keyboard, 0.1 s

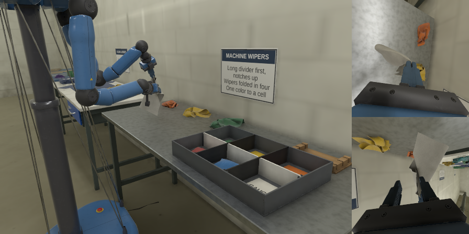R -140 295 1550, 21 32 92, -97 16 17, 48. L -164 212 1683, 17 83 53, 80 -43 41, 2. Base. Camera 512, -1 29 96, 100 5 0

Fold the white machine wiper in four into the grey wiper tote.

R> d1 r1 w7 e2 l1 L> d4 q1 x2
